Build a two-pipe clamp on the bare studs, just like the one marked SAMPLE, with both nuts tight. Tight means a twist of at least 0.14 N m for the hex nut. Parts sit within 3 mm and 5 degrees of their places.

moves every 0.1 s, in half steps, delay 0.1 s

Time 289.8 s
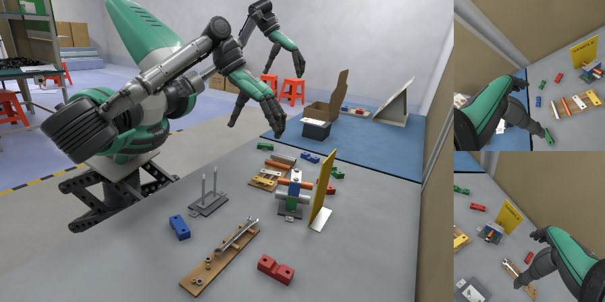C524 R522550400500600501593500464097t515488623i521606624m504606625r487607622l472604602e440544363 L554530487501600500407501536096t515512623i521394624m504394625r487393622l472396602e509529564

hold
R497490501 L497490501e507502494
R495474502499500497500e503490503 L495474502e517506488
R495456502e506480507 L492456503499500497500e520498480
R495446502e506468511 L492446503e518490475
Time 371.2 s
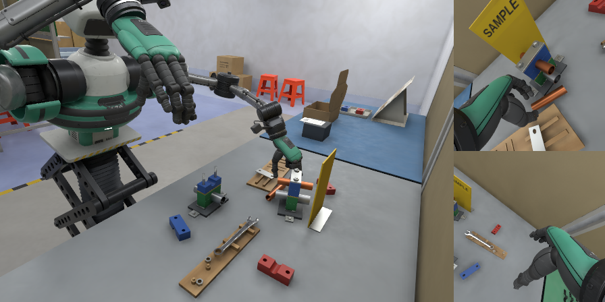C524 R478529360500600501581500441097t515488623i521606624m504606625r487607622l472604602e388525351 L556608439493600505421492561032t515477624i523430625m507429625r490460566l478461560e507552531

L500524500
L498522499
L498518499
L500512500
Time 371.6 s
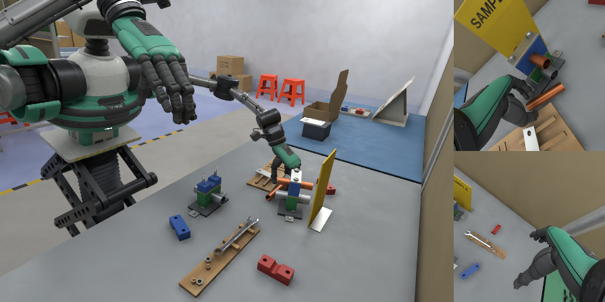C524 R478529360500600501581500441097t515488623i521606624m504606625r487607622l472604602e388525351 L556613438493600505421492561032t515477624i523430625m507429625r490460566l478461560e507554530

hold
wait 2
Lt500494500i500504500m500505500
hold
Lt500494500i500504500m500505500
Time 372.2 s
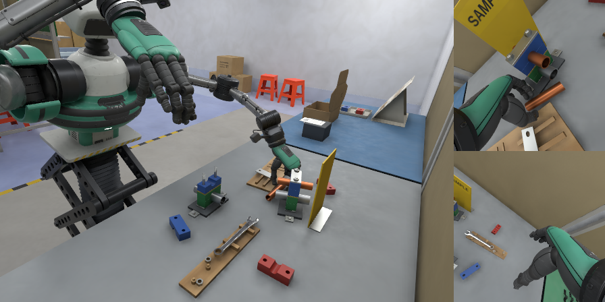C524 R478529360500600501581500441097t515488623i521606624m504606625r487607622l472604602e388525351 L556614438493600505421492561030t515476625i523432625m507432625r490460566l478461560e507554530

Lt500493499i500504500m500505500
Lt500493499i500504500m500505500
Li500504500m500505500
Li500505500m500505500
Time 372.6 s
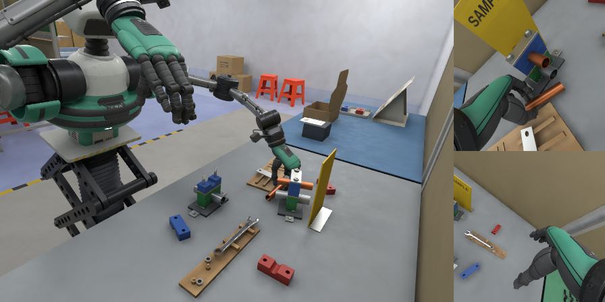C524 R478529360500600501581500441097t515488623i521606624m504606625r487607622l472604602e388525351 L556614438493600505421492561020t515472625i523437625m507438626r490460566l478461560e507554530

Lt500499500i500505500m500500499
Lt500497499i500501500m500502499
Lt501492498i500501499m499504498r500500499l501499499
Lt501487497i499503498m499506498r500500497l501500497
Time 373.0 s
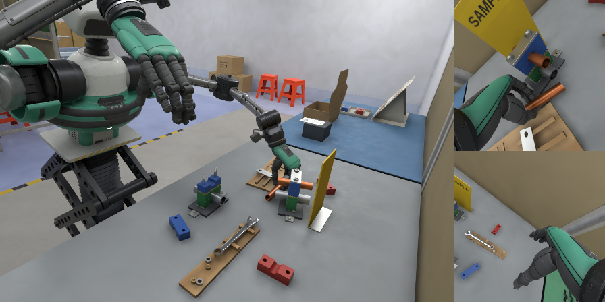C524 R478529360500600501581500441097t515488623i521606624m504606625r487607622l472604602e388525351 L556614438493600504421492561018t515472625i524439626m507439625r490460566l478461560e507554530

Lt501486496i499504498l501500497
L506502507t501487497r500500497l501500497
L516502518i499505499r500500497l501500497
L523502528m500506498r500500497
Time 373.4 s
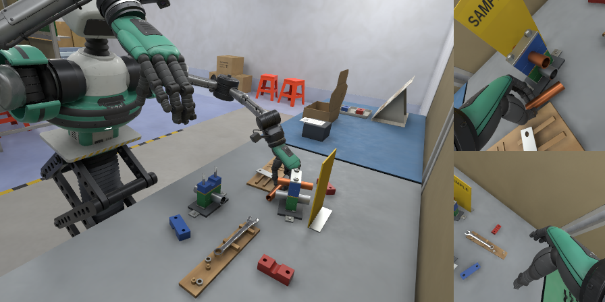C524 R478529360500600501581500441097t515488623i521606624m504606625r487607622l472604602e388525351 L556614439493600505421492561016t515470624i523439625m506440625r490460563l479461556e507554531

L524502530t500489497r500500497l500500498
L525502531
L527502532r500499497l500499498
L527502528
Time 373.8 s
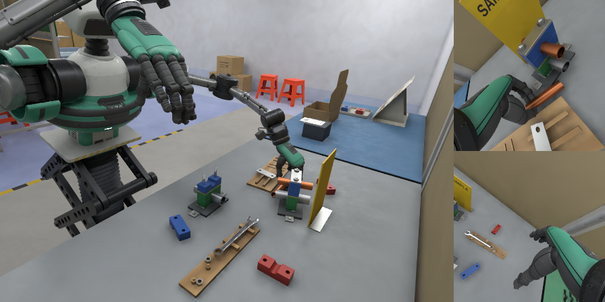C524 R478529360500600501581500441097t515488623i521606624m504606625r487607622l472604602e388525351 L562614445493600504421492561016t516470624i523439625m506440625r490460559l479461554e506554534

L527502523
L527502519t499488497r500499499l500499499
L528502517
L521502512
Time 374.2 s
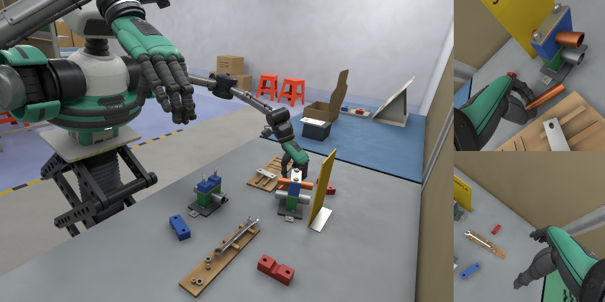C524 R478529360500600501581500441097t515488623i521606624m504606625r487607622l472604602e388525351 L566614449493600504421492561016t515471624i523439625m506440625r490459557l479460552e506554534

Lt500488497r500499499l500499499
hold
hold
Lt500494499i500502499m500503499
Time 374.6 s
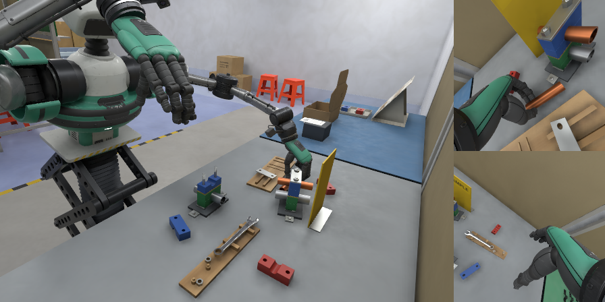C524 R478529360500600501581500441097t515488623i521606624m504606625r487607622l472604602e388525351 L569614450493600504421492561016t515471624i523439625m506440625r490458556l478458551e506554534

Lt500499500i500501500m500501500
Lt500501500i500499500m500499500
Lt500501500i500498500m500498500
L501502503t500502500i500497500m500497500
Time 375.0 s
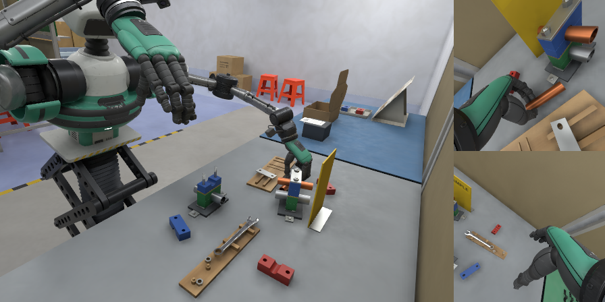C524 R478529360500600501581500441097t515488623i521606624m504606625r487607622l472604602e388525351 L569614451493600505421492561020t515473625i523438625m506438626r490458556l478458551e506554534

Lt500502500i500497500m500497500
Lt500506500i500493500m500492500r500501504l500502503
Lt500503500l500501503
Ll501502506
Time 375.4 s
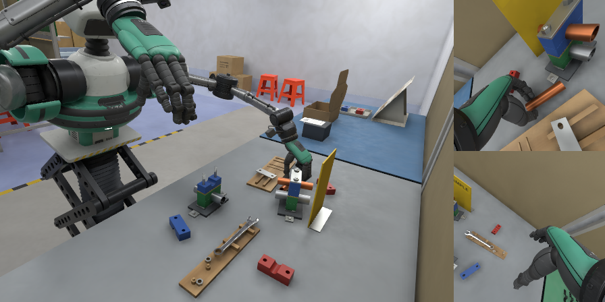C524 R478529360500600501581500441097t515488623i521606624m504606625r487607622l472604602e388525351 L569614451493600505421492561031t515477625i523431625m506431626r491459559l478460553e506554534

Lr500501505
Ll500500503
Lr500500504l500500502
Ll500500502
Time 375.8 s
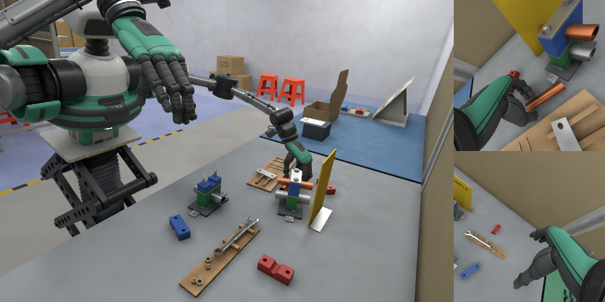C524 R478529360500600501581500441097t515488623i521606624m504606625r487607622l472604602e388525351 L569614451493600505421492561032t515477625i523430625m506429626r491460564l479460558e506554534

hold
L498500499499500497500e500492504
L494500495498500490500
L489500491498498486500
L485502489498498486500r500500501
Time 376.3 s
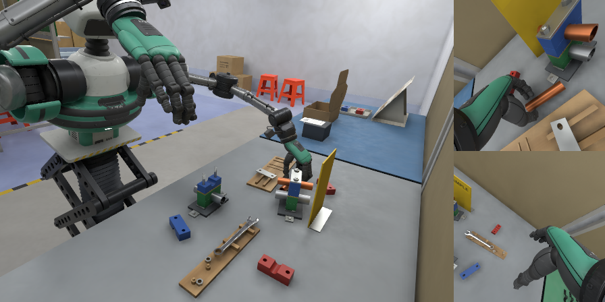C524 R478529360500600501581501441097t515488623i521606624m504606625r487607622l472604602e388525351 L569614450498600504421496561032t515477625i523430625m506429626r491460565l479461559e505553535

L486502492499500488500
L490504493498500490500
L494502495499500493500
hold
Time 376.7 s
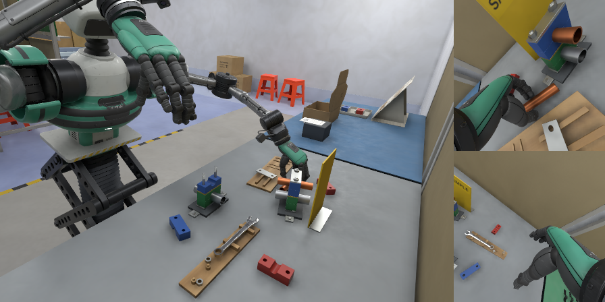C524 R478529360500600501581500441097t515488623i521606624m504606625r487607622l472604602e388525351 L567615448506600502421503561032t515477625i523430625m506429626r491460566l479461559e505553537

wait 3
L500502500t501500499
hold
L501502503t501499500
Lt501499500
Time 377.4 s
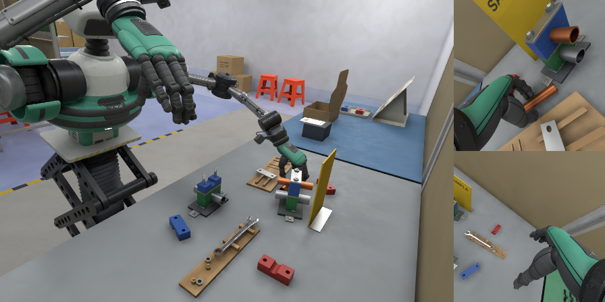C524 R478529360500600501581500441097t515488623i521606624m504606625r487607622l472604602e388525351 L566615448507600502421504561033t515477624i523430625m506429626r491460566l479461559e505554537

L500502500500498500500
L500502500
Lt500497500i500503500m500504499
Lt500496500i500505500m500506499
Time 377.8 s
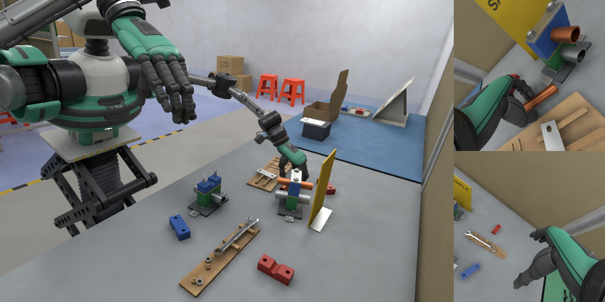C524 R478529360500600501581500441097t515488623i521606624m504606625r487607622l472604602e388525351 L566615448507600503420504560032t515477624i523431625m506430625r491460566l479461559e505554537

hold
Lt500495500i500505500m500504500
Lt500495500i500505500m500504500
Lt500495500i500505500m500504500
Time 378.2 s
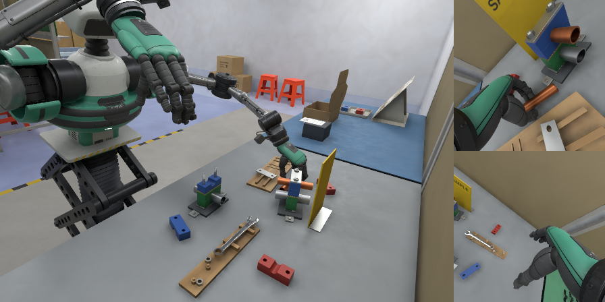C524 R478529360500600501581500441097t515488623i521606624m504606625r487607622l472604602e388525351 L566615448507600503420504560022t515474625i523437626m506437625r491460566l479461559e505554537

Lt500494500i500506500m500504500
Lt500496500i500501500m500504501
Lt500497499i500502499m499500500
Lt501491498i499504499m500502499r499500499
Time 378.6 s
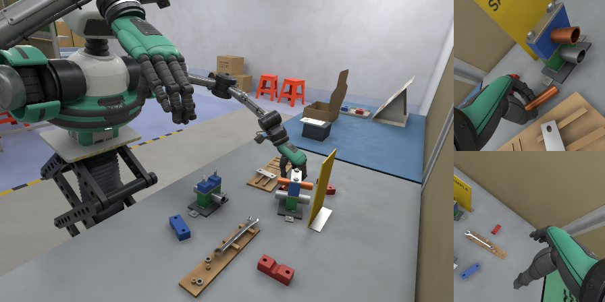C524 R478529360500600501581500441097t515488623i521606624m504606625r487607622l472604602e388525351 L566615448507600503420504560019t515473625i524439626m506439626r491460566l479461559e505554537

Lt501485496i499507498m500505497r500500497l500500497
Lt502481494i499509497m500507496r500500497l501500497
Lt502482495r500500497
L500496500i499509497m499507497r500500497l501499498
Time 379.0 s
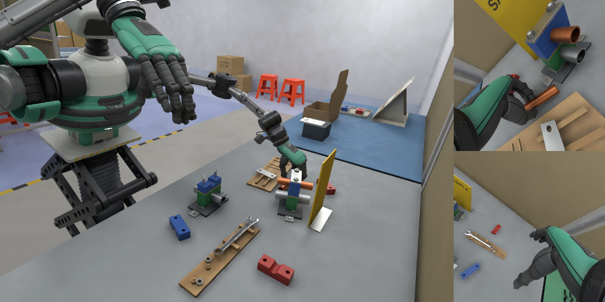C524 R478529360500600501581500441097t515488623i521606624m504606625r487607622l472604602e388525351 L566615448507600503420504560017t515472624i524440626m507440625r490460563l479461557e505554537

L500488500i498509497r500500497l500500498
L500484500r500500497l500500498
L500482500r500500497l500500498
L500480500
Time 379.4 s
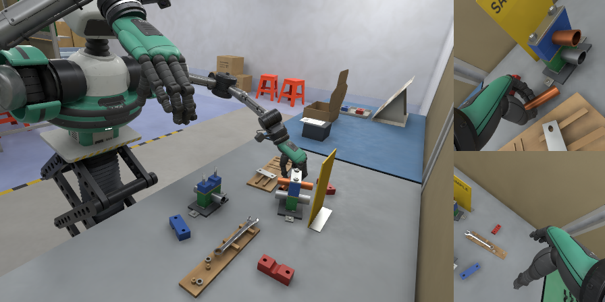C524 R478529360500600501581500441097t515488623i521606624m504606625r487607622l472604602e388525351 L566612448507600503420504560017t515472624i524440626m506440625r490460559l479460554e505553537

L500482500r500499498l500499498
L500488500
hold
Lr499499499l500499499
